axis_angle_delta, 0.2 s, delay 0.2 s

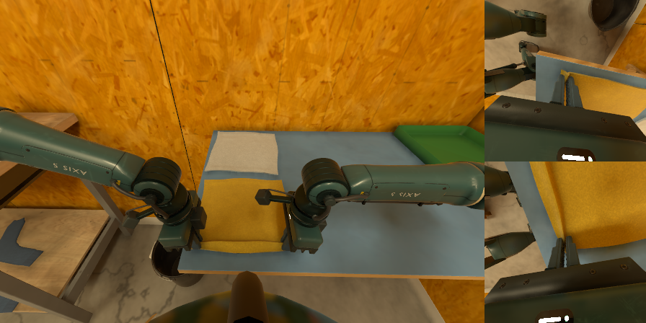R 327 -97 816, 0 13 -99, 100 -1 0, 6. L 326 114 816, 1 -14 -99, 100 0 1, 6. Base. Camera 113 2 1246, 76 2 -65, 2 -100 0

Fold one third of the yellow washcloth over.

right position: 0.3 0.0 -0.2; rotation: -0.09 0.93 0.35 0.1; gripper: 0.1
left position: 0.4 0.0 -0.2; rotation: 0.17 0.95 -0.26 0.1; gripper: 0.7
base: 0.0 0.0 0.0
